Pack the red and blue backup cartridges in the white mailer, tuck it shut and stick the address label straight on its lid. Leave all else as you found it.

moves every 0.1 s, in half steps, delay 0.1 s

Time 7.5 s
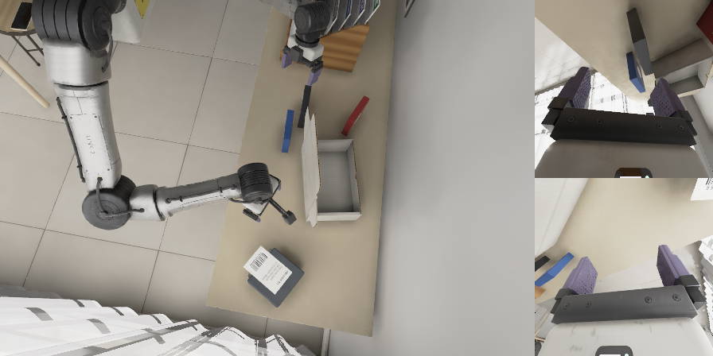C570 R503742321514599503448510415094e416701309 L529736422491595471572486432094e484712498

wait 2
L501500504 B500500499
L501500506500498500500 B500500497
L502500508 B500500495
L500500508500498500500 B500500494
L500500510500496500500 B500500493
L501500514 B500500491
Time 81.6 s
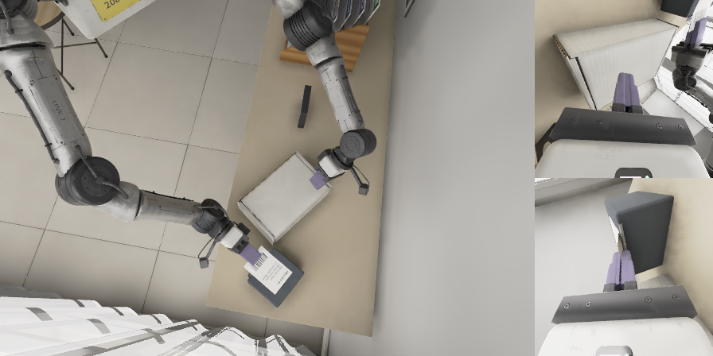C570 R498757283574529440478596518000e409683315 L539748336449579465435438456000e530685422

R507456494489500488500
R507444494491500488500e494478483
R504428501492500490500e486462472
R504416509494502493500e481456467
R508420539497504495500e486462474
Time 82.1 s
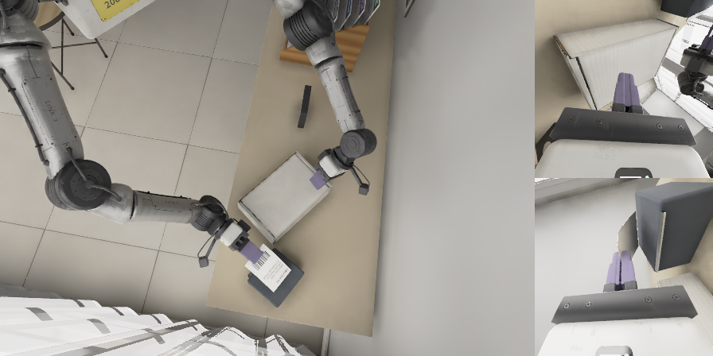C570 R499745283576518438486598511000e407678311 L539748336449579465435438456000e530685422

R514436575498506498500e501476487
R517462601498506500500e517500505
R519482610500506498500e528516519
R518496615500506498500e537530531
R521502616500506498500e545536539
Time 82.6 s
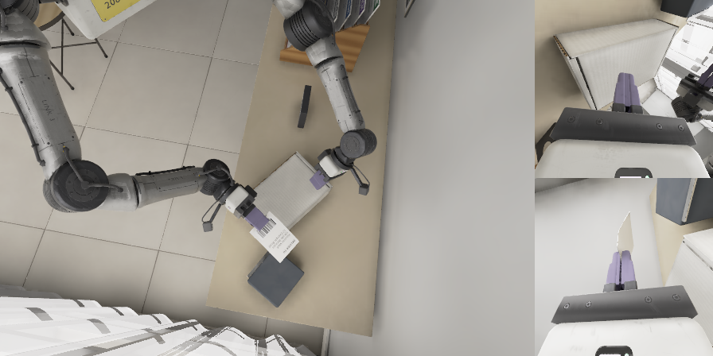C570 R503731305573515434489599510000e408674309 L539748336449579465435438456000e530685423

R522512614500506500500e549542547
R523518610500506500500e551546557
R528534602500508498500e553550568
R531546589498508498500
R530550555498506500500
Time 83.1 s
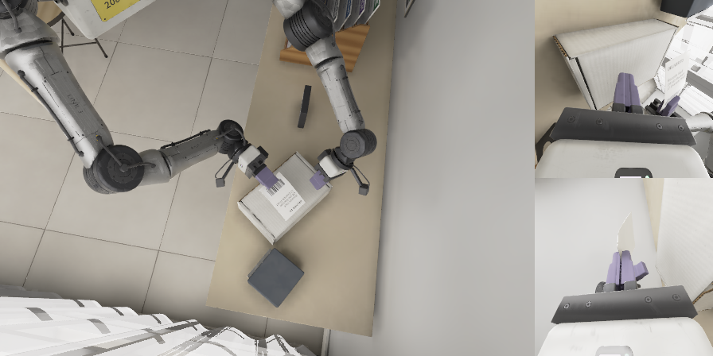C570 R510736333569514429490599510000e421685322 L539748336449579465435438456000e530685422

R523544520500504500500
R512528499
hold
hold
hold
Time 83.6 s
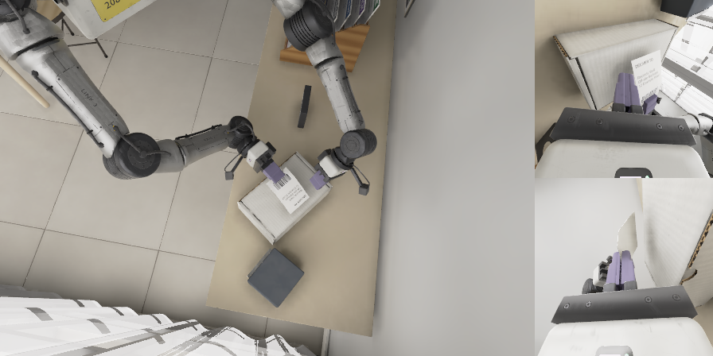C570 R514744338567514427491599510000e427692333 L539748336449579465435438456000e530685422

R502516498
R502532498 L497502497
R500538500 L480508484
R498534502502500502500 L460512466
R494530501503500503500e505508513 L447516452
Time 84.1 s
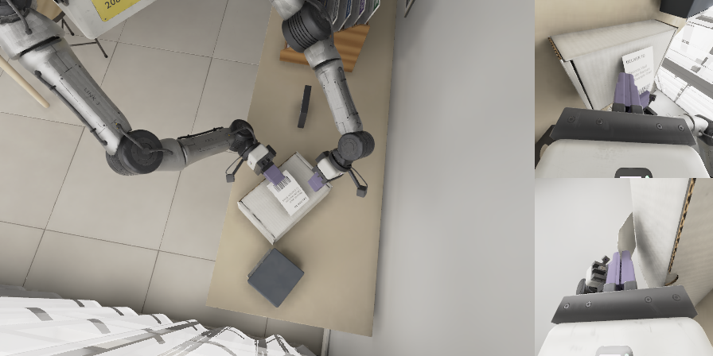C570 R514749338567514427491599510000e427695336 L538749335449579465435438456000e528686421

R495526503505500505500 L446520450
R497522505508500507500 L457528460
R497520505508500507500 L467532470500498500500
R497512503 L482532481
R498504502 L491526494
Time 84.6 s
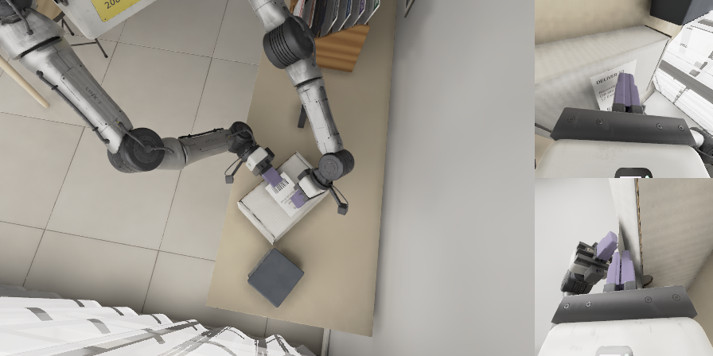C570 R513756339566520428486598515000e427696338 L525756324449578465436438455000e517684407

L496514501e473482469
L497508503e486492484
Le495498495
hold
hold
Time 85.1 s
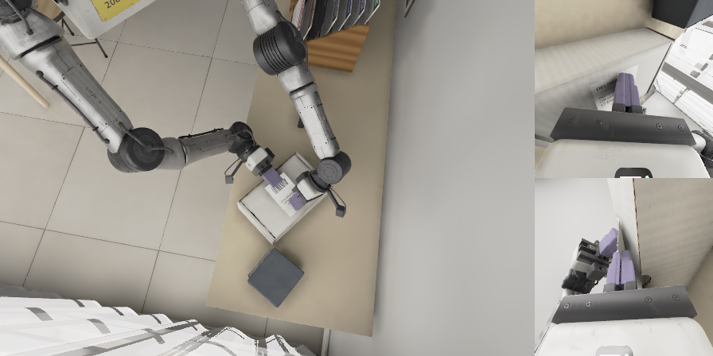C570 R513756339566521428486598515000e427696339 L525758323449579465435438455000e510680400

R498494502500500500510
R498490502
hold
R495498507
R483498518500500502500
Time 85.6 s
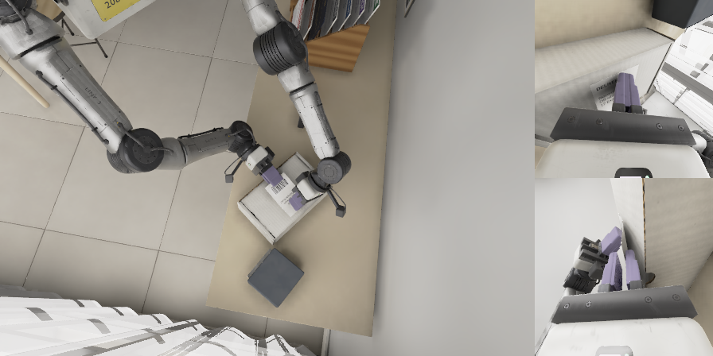C570 R513755339566521428486598515010e427696338 L525758323449579465435438455000e510680400

R468494531503500503500
R453484547507500505500
R446472552510500508506e478496474 Le504508507
R451466547508500509500e482492475 L497500505
R458466533508500507500e483494479 L490492510
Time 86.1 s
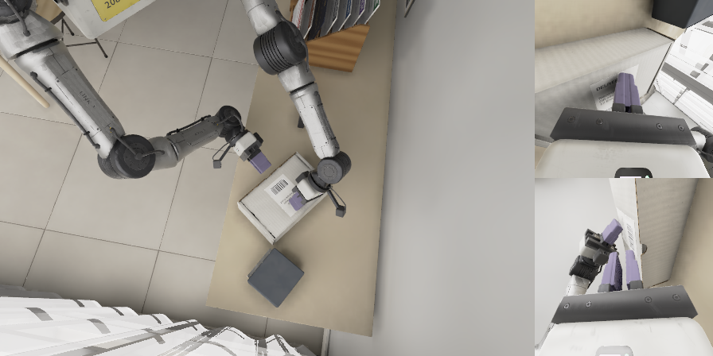C570 R503751350565528430481596521010e422696334 L525758323449579465435438455000e511680400

R461470529508500507500e484494481 L483484518
R453464518505500505532 L478488523
R438450499503500503500 L476498530
R431446484500502502535 L473512528e521522549
R439454480 L479520519e507512523
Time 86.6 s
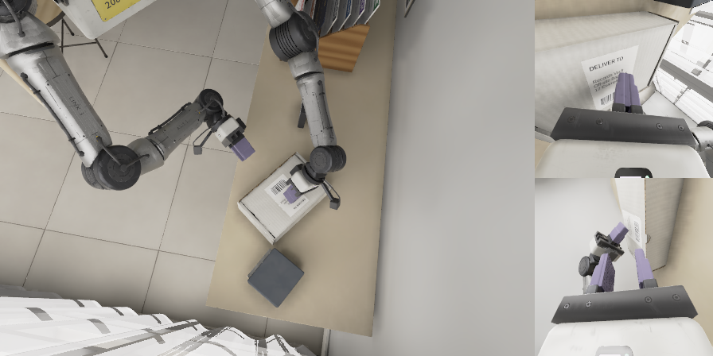C570 R491741354564534431477594525034e416694327 L521755328450579465435439455000e520691417

R462470486 L493516508
R486484491 L500508502
R498496498 L495498507
L487486515
L477484527
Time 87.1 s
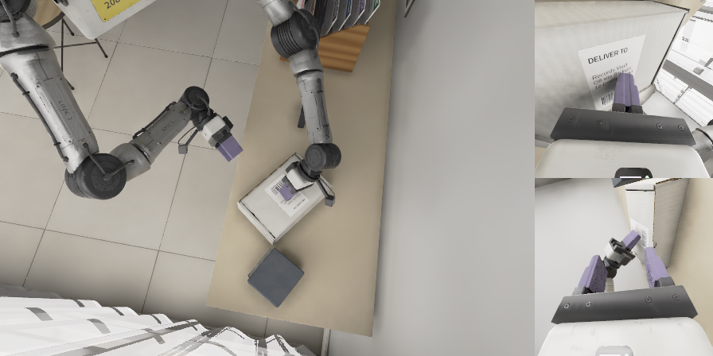C570 R482734352563534431477594525060e409691321 L518758331449579465435438455000e522693421

L469494535
L472508531
L481518518
L493518506
hold
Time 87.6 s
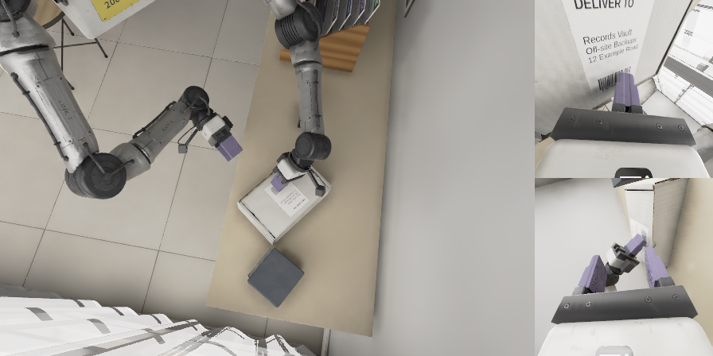C570 R482734352563534431477594525060e409691321 L511758338449579465435438455000e525696431

hold
hold
R500500500500500500510 L500472502500500500540
L501438506500500500540
L505414525500500500540
L509414551502500500540
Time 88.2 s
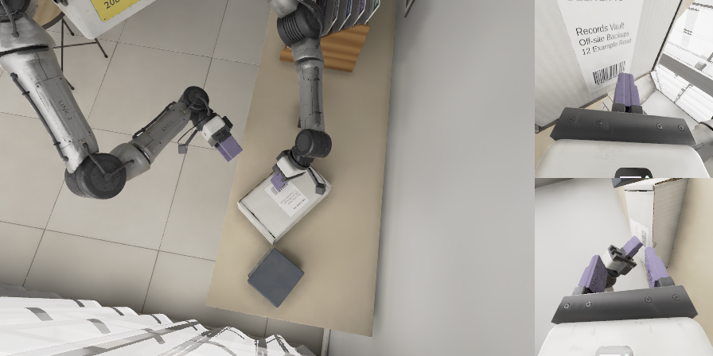C570 R482734352563534430477594525060e409691321 L511752338449579465435438455000e527695433

L511430580502502500540e555476584
L514448595500502500540
L516458605500500502540
L514462603500500502535
L511466590
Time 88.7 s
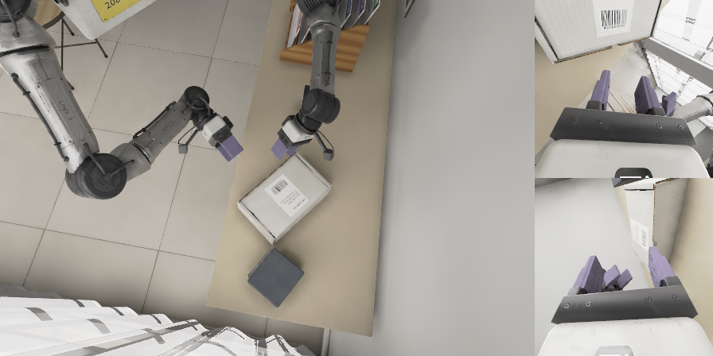C570 R483734352563534431477594525070e409691321 L514735358450579465435439455045e540690456

L508470566
L506482536
L501494512
hold
L500500498
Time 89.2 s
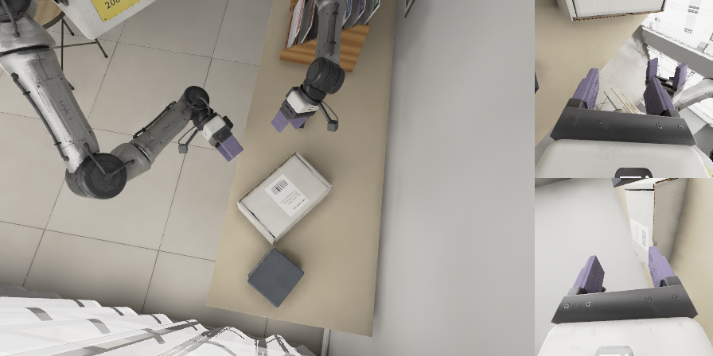C570 R483734352563534431477594525070e409691321 L516729373450579465435439455071e543686471

hold
hold
hold
hold
hold
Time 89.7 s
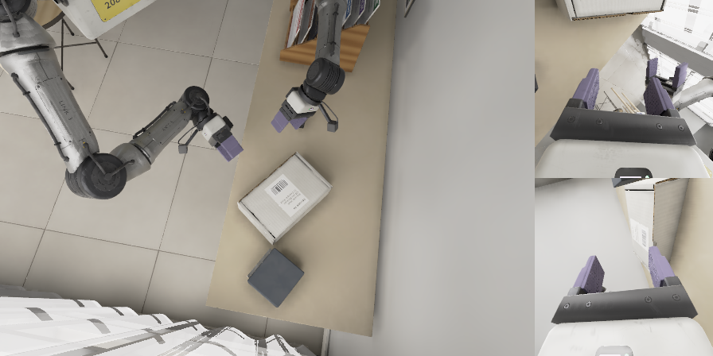C570 R482734352563534430477594525070e409691321 L516729373449579465435439455071e543686470

hold
hold
hold
hold
hold
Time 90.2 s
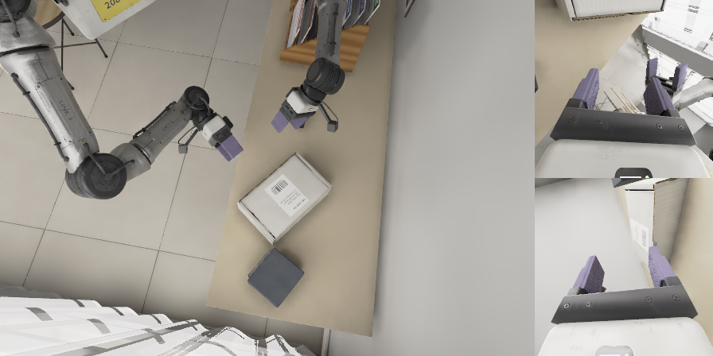C570 R482734352563534430477594525070e409691321 L516729373449579465435439455071e543686470

done
